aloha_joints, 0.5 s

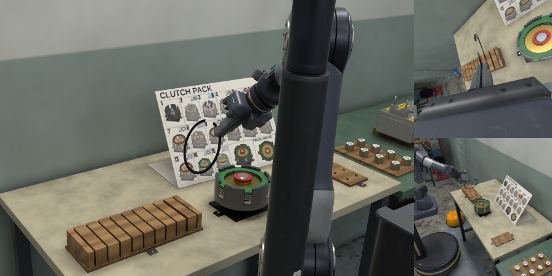R joints 37 14 97 47 58 -50, 487 -147 284, 62 31 -72, -1 -91 -41, 2. Torso joints 494. Base. Camera -461 567 749, 75 -54 -38, -56 -82 5
[0.645, 0.238, 1.685, 0.828, 1.007, -0.877, 0.02, 0.494, 0.000, 0.000, 0.000]

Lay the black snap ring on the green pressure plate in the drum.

[0.815, 0.234, 1.691, 1.012, 1.116, -0.749, 0.00, 0.494, 0.000, 0.000, 0.000]
